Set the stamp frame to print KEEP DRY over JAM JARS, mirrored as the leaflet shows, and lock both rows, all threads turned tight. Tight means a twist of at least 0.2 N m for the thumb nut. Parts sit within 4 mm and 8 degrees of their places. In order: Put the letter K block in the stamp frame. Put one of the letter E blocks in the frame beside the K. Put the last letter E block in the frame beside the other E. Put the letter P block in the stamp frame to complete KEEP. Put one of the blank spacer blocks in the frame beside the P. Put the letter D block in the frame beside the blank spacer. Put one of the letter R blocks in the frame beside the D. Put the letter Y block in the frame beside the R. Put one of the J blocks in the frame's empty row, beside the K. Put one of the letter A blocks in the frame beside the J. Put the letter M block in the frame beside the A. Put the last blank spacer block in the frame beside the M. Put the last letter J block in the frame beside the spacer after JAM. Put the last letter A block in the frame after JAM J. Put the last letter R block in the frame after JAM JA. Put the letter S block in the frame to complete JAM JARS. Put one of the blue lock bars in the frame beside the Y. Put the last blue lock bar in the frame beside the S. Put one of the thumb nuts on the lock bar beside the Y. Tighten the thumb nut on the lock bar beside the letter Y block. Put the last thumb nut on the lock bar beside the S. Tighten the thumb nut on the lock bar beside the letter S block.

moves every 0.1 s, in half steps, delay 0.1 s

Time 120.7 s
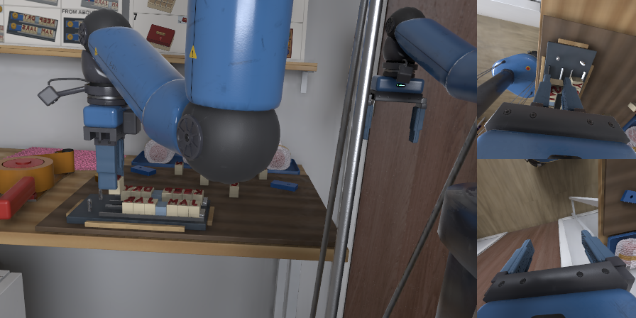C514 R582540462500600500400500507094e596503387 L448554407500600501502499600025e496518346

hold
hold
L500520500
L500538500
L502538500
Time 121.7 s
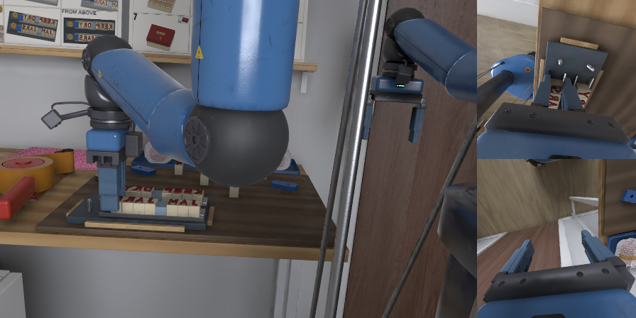C514 R582540463500600500400500507094e595503387 L450563407500600500502500600025e498518344

hold
hold
hold
hold
hold
L500492498
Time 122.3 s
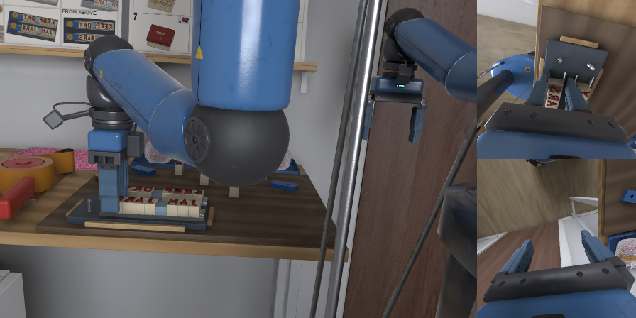C514 R582540463500600500400500507094e596503387 L450563407500600500502500600038e498518344

L500482498
L500478500500500500503
L502478500
L516482510500504500500
L534486523500508500500
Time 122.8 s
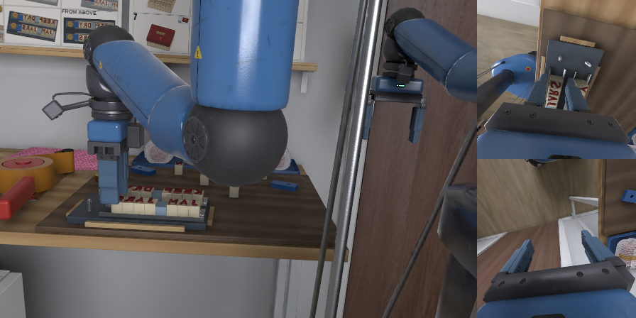C514 R582540463500600500400500507094e596503387 L450559407500600501502499600038e498518344

L566490543500516500503
L594494560500522498500
L605496567500524498500
L607496567500524500500
L609496570500522500500
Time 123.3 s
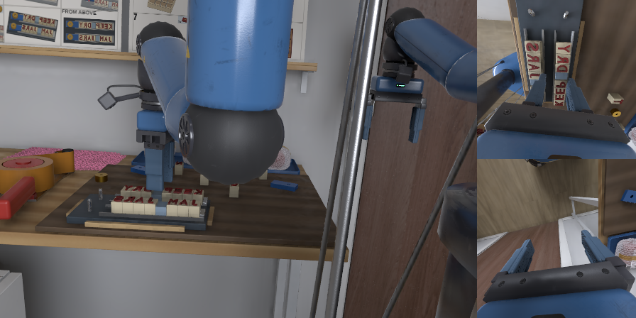C514 R582540463500600500400500507094e595503387 L470556419500600500518500598041e496518346

L607498569500520498500
L607500569500518498500
L609500570500514498500
L609500570500510498500
L609502570500508498500
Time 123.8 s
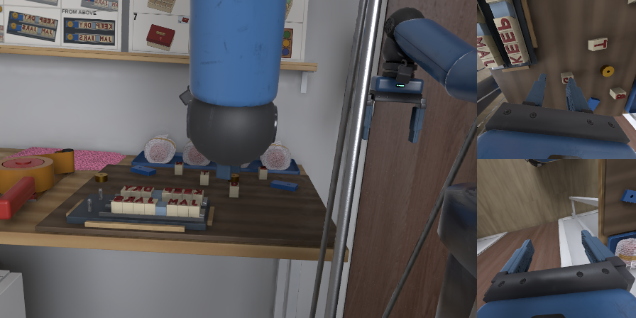C514 R582540463500600500400500507094e595503387 L499556438499600500535500594041e497517360

L607502569502506499500
L601502566
L576500549
L548500530500500498500
L521500515
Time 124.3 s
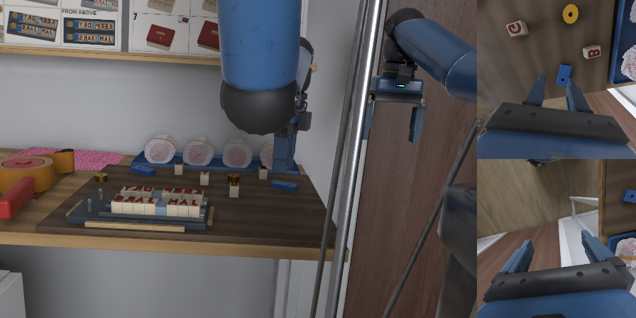C514 R582540463500600500400500507094e595503387 L527557455499600500539500592041e506511378

hold
hold
hold
L500512500
L500526500
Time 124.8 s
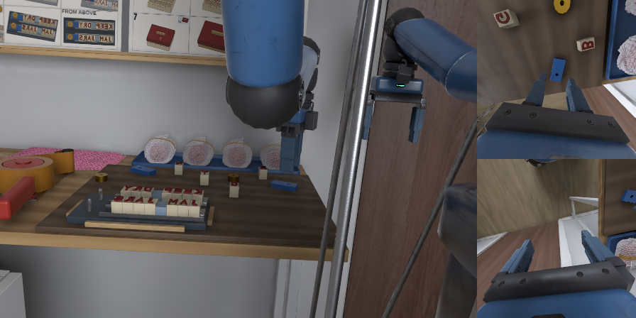C514 R582540463500600500400500507094e595503387 L529557457500600501539499592041e507510381

L500538500
L500544500
L500534500
L500520500500500500472
L500510500
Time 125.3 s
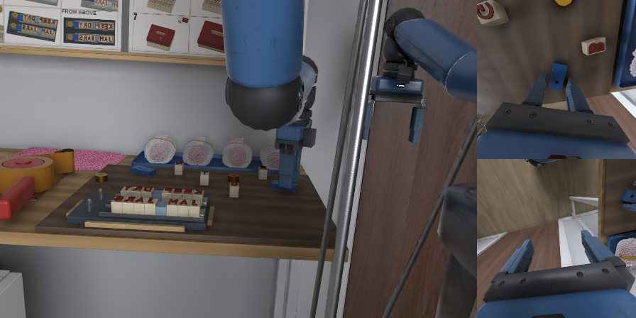C514 R582540463500600500400500507094e596503387 L529566457500600500539500592041e507511380

hold
hold
hold
hold
L500496500
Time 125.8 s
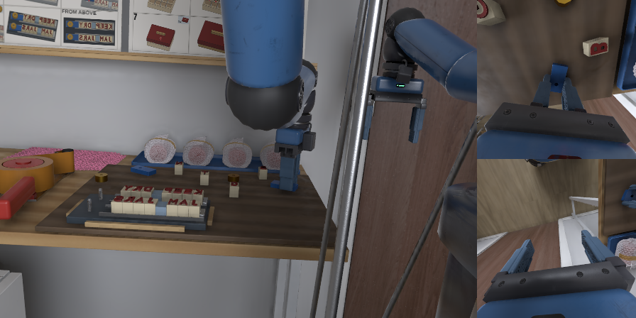C514 R582540463500600500400500507094e596503387 L529568457500600500539500592026e507511380

L500482500
L500468500
L500458498
L499456498500498500500
L489464495500488500500
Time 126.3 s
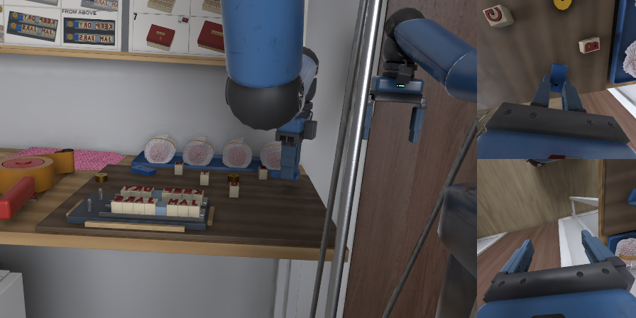C514 R582540463500600500400500507094e596503387 L529561457500600501539499592026e507510380

L474476489500472500500
L448486477500446500500
L426494467500424500500
L416498465500412500500
L416498465498410500500
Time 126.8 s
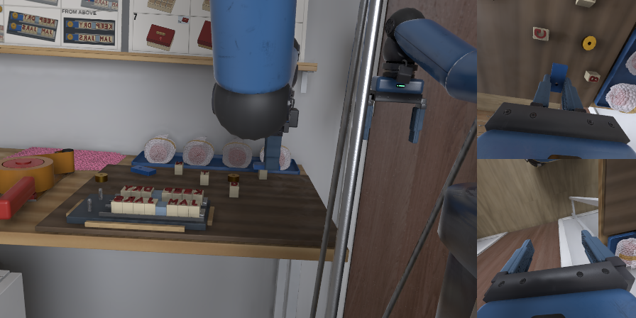C514 R582540463500600500400500507094e596503387 L516556451500600501492499600026e503513375

L418498466498410500500
L418498464500408500500
L418498464500406500500
L416498465500406500500
L416500465500404500500
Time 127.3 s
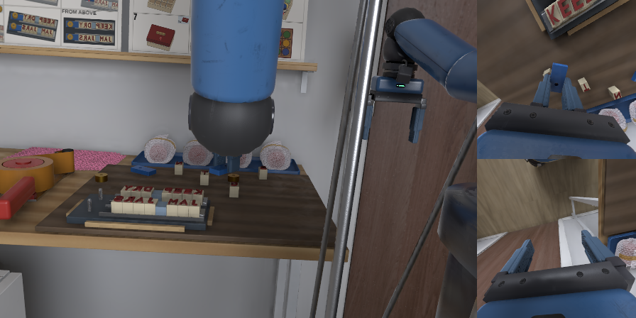C514 R582540463500600500400500507094e596503387 L493555442501600501418500557026e496516364

L418502466498402500500
L418500466498404500500
L418500466498404501500
L418500466500402502500
L418500466500402500500
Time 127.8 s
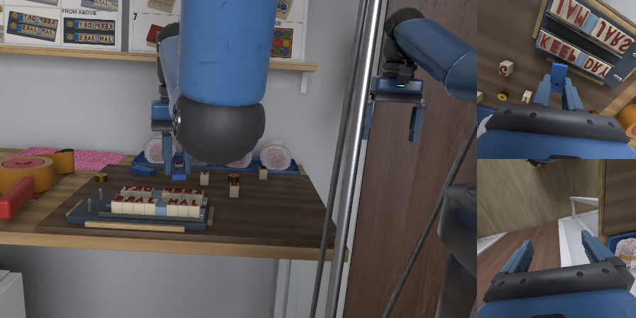C514 R582540463500600500400500507094e596503387 L470555432500600500405501467026e493517359

L418502466500402500500
L416502465500402502500
L416502465500402502500
L422502467500408500500
L442502476500432500500
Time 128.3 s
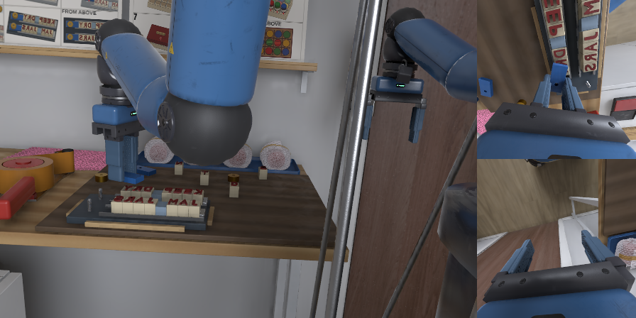C514 R582540463500600500400500507094e596503387 L447556423500600501471501404026e489517357

L464500487500458500500
L483500494500480500500
hold
L502498500500500502500
L502498500
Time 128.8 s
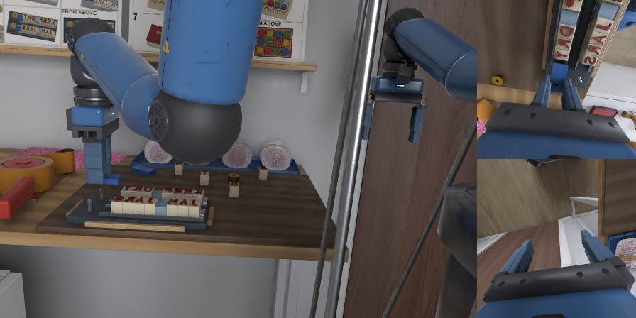C514 R582540463500600500400500507094e596503387 L440557420500600501499501400026e487517358

hold
L500500500
L500504500
L502508500
L502510500
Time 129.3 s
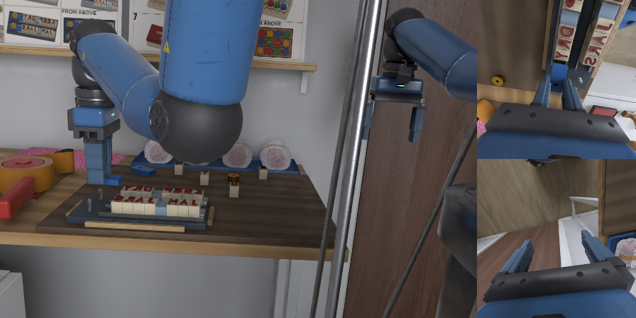C514 R582540463500600500400500507094e596503387 L440557420500600501498501400026e487517358

L502510500
L500510500
L500512500
L500510500
L500510500
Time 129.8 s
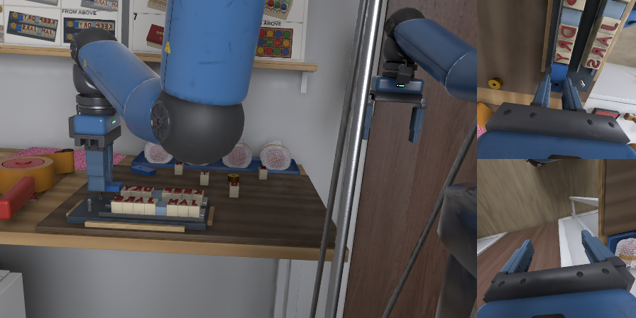C514 R582540463500600500400500507094e596503387 L440560420500600501498501400026e488517357

L500510500
L500510500
L500510500
L500510500
L500510500
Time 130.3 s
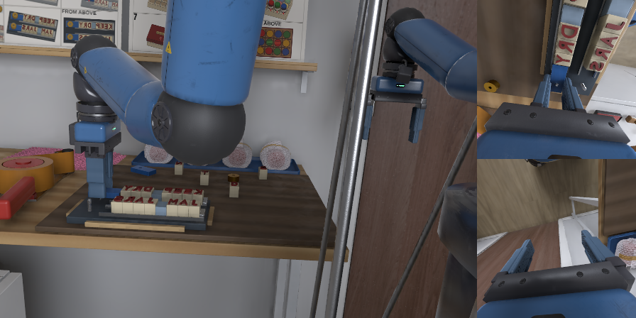C514 R582540463500600500400500507094e595503387 L440563420500600501498501400026e488517357

L500510500
hold
hold
hold
L500500500500500500512
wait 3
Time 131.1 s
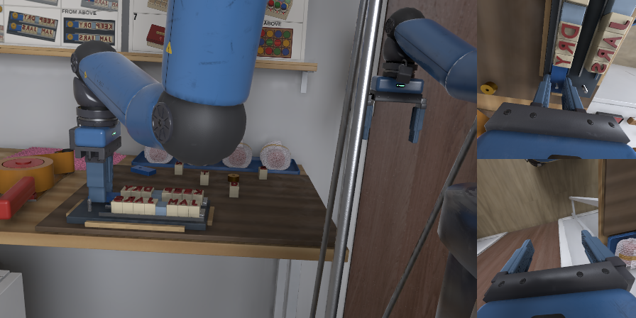C514 R582540463500600500400500507094e596503387 L440565420500600501498501400026e488517357

hold
hold
L500494500
L500482500
L500474500
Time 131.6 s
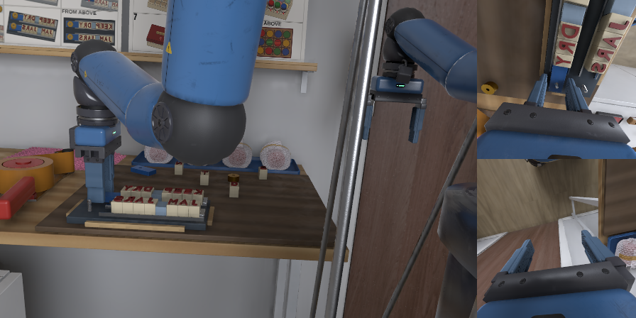C514 R582540463500600500400500507094e596503387 L440564420500600501498501400038e488517357

L500470500
L502472509500502500503
L504478526500508500500
L506484559500518500500
L508490601498530500500
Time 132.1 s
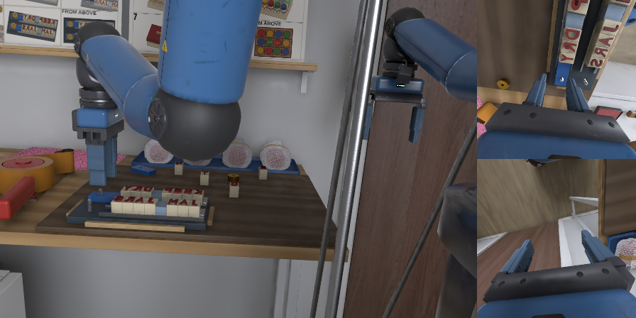C514 R582540462500600500400500507094e596503387 L440557425499600501494501400041e487516359

L510494626498536500500
L513496633500536500500
L513498631502532500500
L513500631502530500500
L510502610502526499500
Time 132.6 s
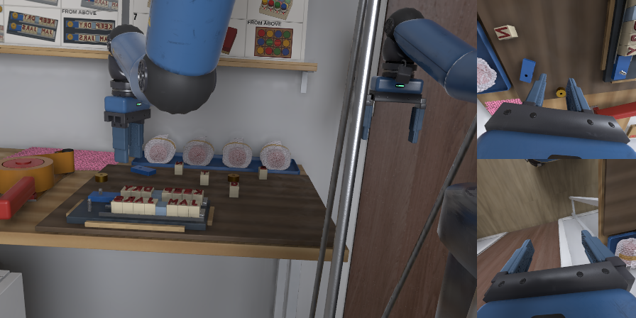C514 R582540463500600500400500507094e595503387 L444556459500600500463500407041e478507384

L507502572502518499500
L505500538502508500500
L501498515
hold
hold
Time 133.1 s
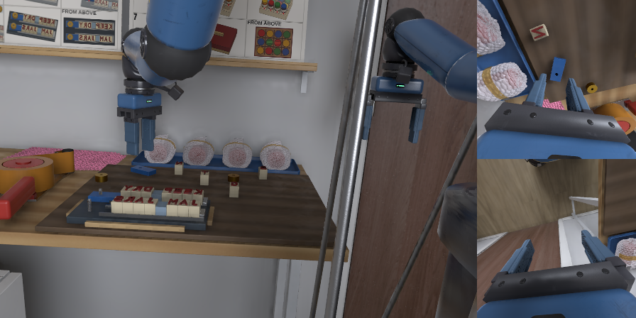C514 R582540463500600500400500507094e596503387 L445557473500600500453500412041e475497399

hold
L500514500500504500500
L498528501
L498538501500504500500
L500542500
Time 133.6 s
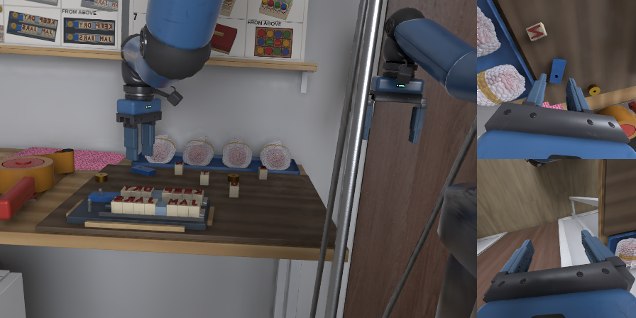C514 R582540463500600500400500507094e596503387 L445561474500600500451500413041e475497399

L500534498
L500522500502500500472
L500510500
hold
hold
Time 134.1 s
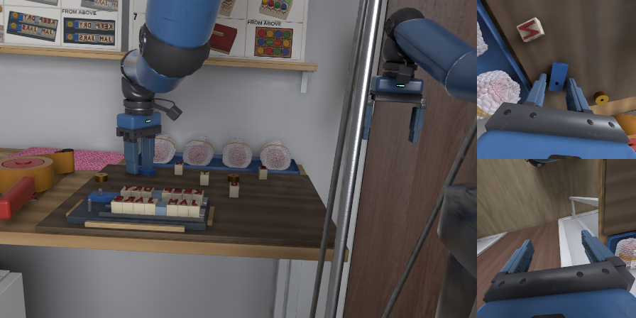C514 R582540463500600500400500507094e595503387 L445568474500600501450501413041e475497400

hold
hold
hold
hold
L500496500
L500484500
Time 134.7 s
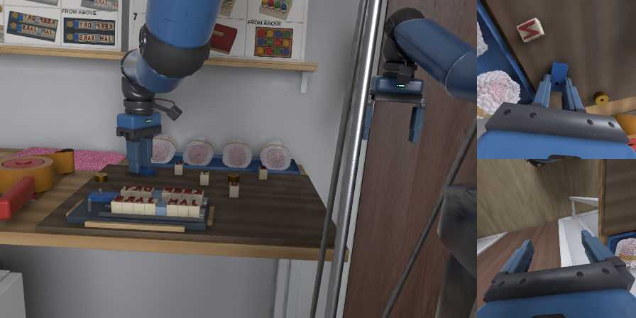C514 R582540463500600500400500507094e596503387 L445568474500600501450501413026e475497400

L500468498
L500458498
L499456496
L498464481498496500500
L498474458498492500500
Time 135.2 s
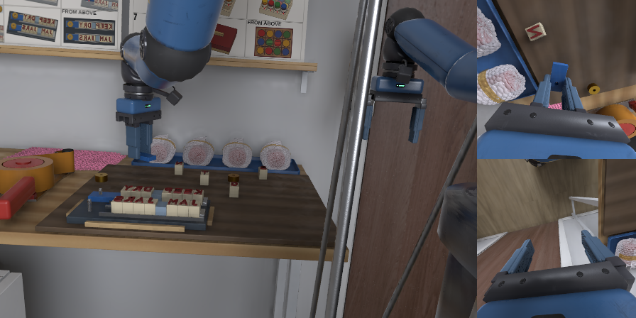C514 R582540463500600500400500507094e595503387 L445558473500600501451501413026e475498398

L493486420500488500500
L489494386500482500500
L490498370500476500500
L491498368498474500500
L491500368498474500500
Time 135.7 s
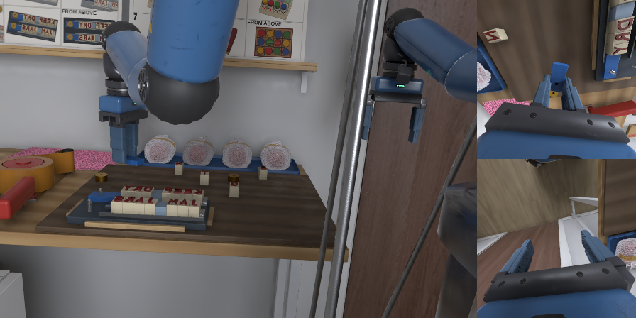C514 R582540463500600500400500507094e595503387 L443555446500600502466501406026e479510379

L491504368498472500500
L490506370498468500500
L489506376498466500500
L492506405498474500500
L496504441498484500500
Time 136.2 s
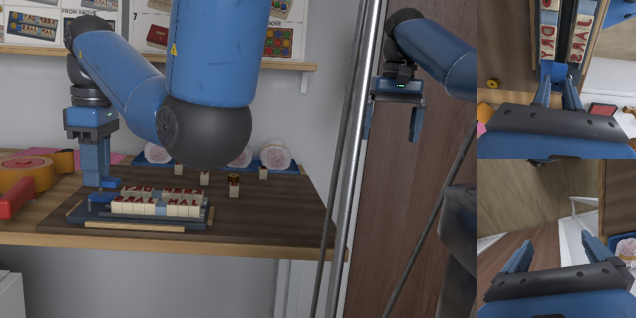C514 R582540463500600500400500507094e596503387 L440556412500600501493501400026e490517354

L498502473498492500500
hold
hold
hold
hold
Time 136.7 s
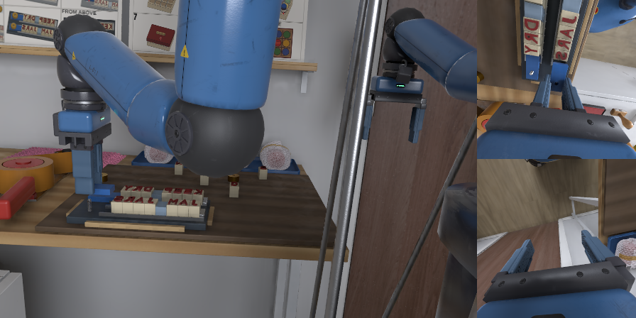C514 R582540463500600500400500507094e596503387 L440556407500600500498500400026e493518350

L498504500
L498508500
L500510500
L500512500
L500512500
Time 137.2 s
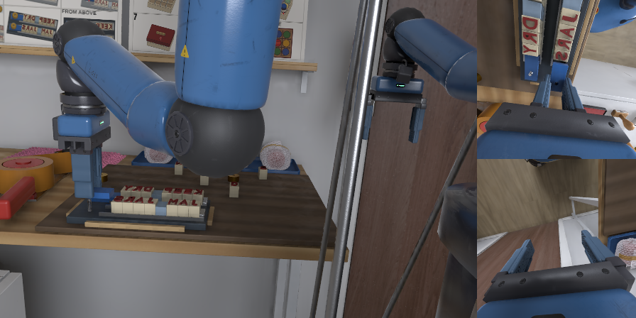C514 R582540463500600500400500507094e596503387 L439558407500600500498500400026e493518350

L500510500
L500510500
L500510500
L500510500
L500510500
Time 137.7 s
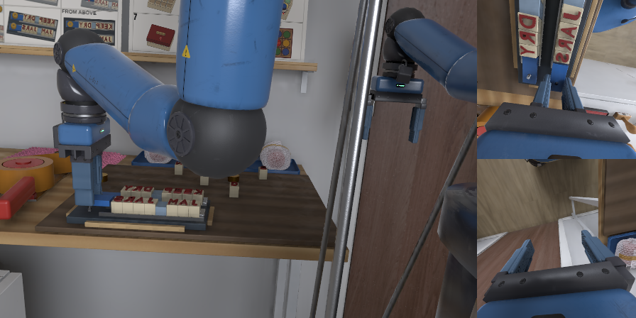C514 R582540463500600500400500507094e596503387 L439562407500600500498500400026e493518349

L500510500
L500510500
L500510500
L500508500
L500504500
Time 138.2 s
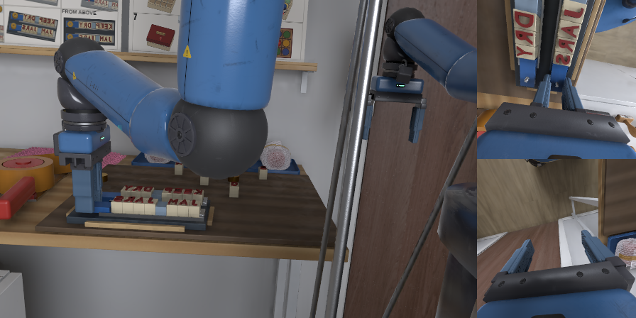C514 R582540463500600500400500507094e595503387 L439565407500600500498500400026e493518349

hold
hold
L500500500502500500512
hold
hold
hold
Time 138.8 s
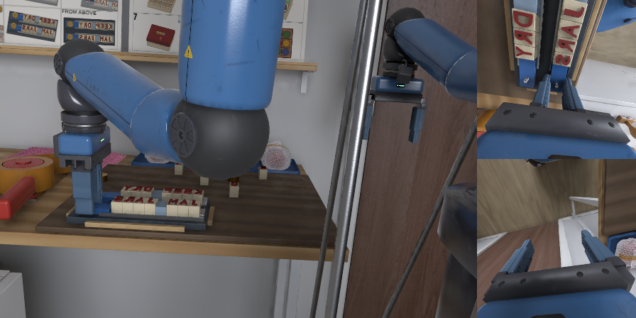C514 R582540463500600500400500507094e595503387 L439565407500600501498501400034e494518349

hold
hold
L500494498
L500484498
L500474500
L500470500
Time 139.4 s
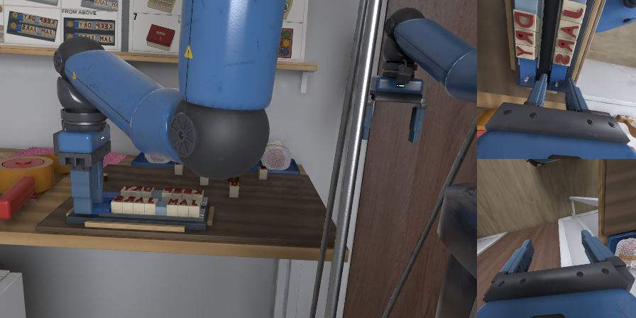C514 R582540463500600500400500507094e596503387 L439564407500600501498501400038e494518349

L498472510498494500503
L494478525498484500500
L489484555500464500500
L480490590500440500500
L475494613500426500500
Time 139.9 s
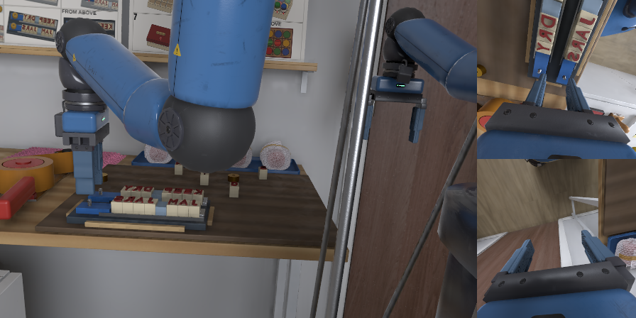C514 R582540462500600500400500507094e595503387 L438557413500600501513501401041e489517354

L473496619500422498500
L475498619502418499500
L475500618502416500500
L478502600502428500500
L486502567502450500500
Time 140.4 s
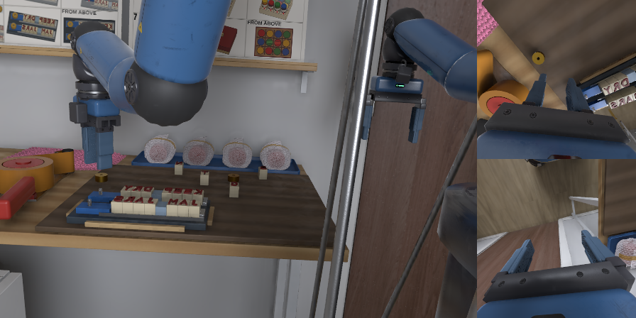C514 R582540463500600500400500507094e595503387 L431557445500600500577500436041e475509379

L491502535502472500500
L497500514
hold
hold
hold
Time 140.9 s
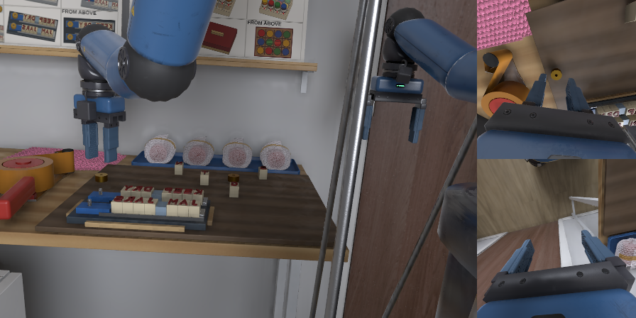C514 R582540463500600500400500507094e596503387 L429557455500600501590500457041e471504387

L498512500500482500500
L498526500500464500500
L499538498500470500500
L499544498500486500500
L500534500
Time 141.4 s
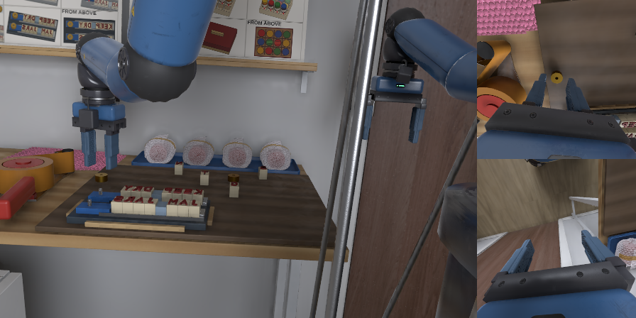C514 R582540463500600500400500507094e596503387 L429562455500600501597500474041e471504386

L500520500500500500472
L500510500
hold
hold
hold
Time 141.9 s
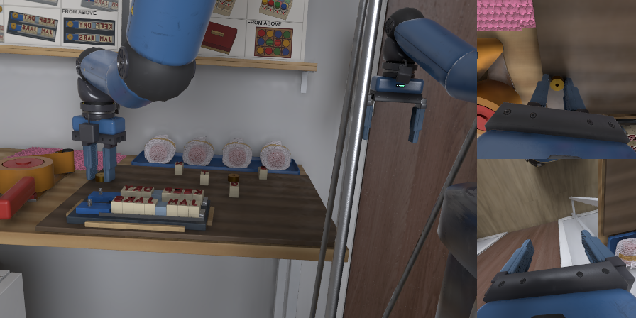C514 R582540463500600500400500507094e595503387 L429568455500600500597500476025e471504387

hold
L500496498
L500482498
L500468500
L500458500
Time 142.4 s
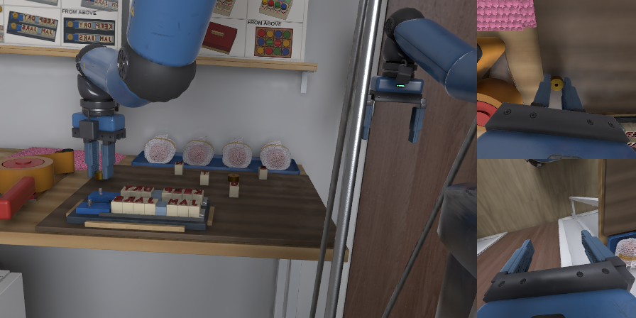C514 R582540463500600500400500507094e595503387 L429565455500600501597500476025e471504386

L501456496500498500500
L506462483500490500500
L513472462500480500500
L524484428500462500500
L533494397500446498500
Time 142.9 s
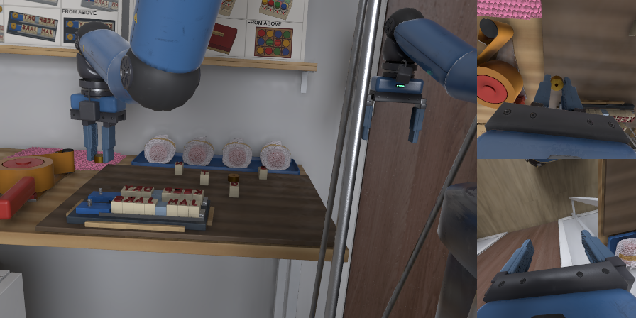C514 R582540463500600500400500507094e596503387 L431556449499600501599501487025e473506383

L537500381499438498500
L536504385498440500500
L527508416498454500500
L517510448498470500500
L508512477498486500500
